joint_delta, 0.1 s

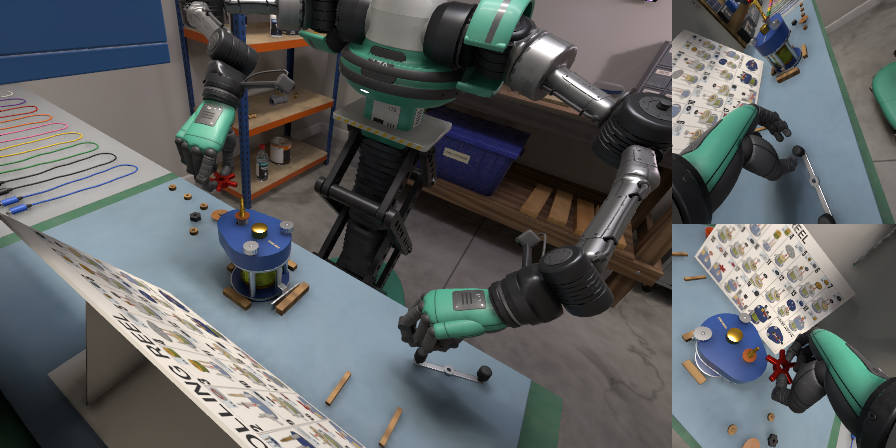R joints 91 44 -93 108 56 -60 54, 523 -72 191, 0 0 -100, 94 34 0, 8, tips 18 30 106, 18 63 108, 6 43 69, -10 41 61, -21 40 56. L joints 65 69 -77 78 122 -58 -77, 488 350 83, 0 -3 -100, -35 94 -3, 31, tips 15 -24 124, 24 -70 126, 6 -70 125, -10 -40 66, -22 -39 59. Torso joints 293. Base. Camera 857 358 525, -70 -38 -60, -56 82 12

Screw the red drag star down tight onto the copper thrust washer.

R500499500498501501500499t499500500i500498499m500500502r500500502l500500501 L500500500499501500499501t500500500i500500500m500500500r500500500l500500500 B500500500
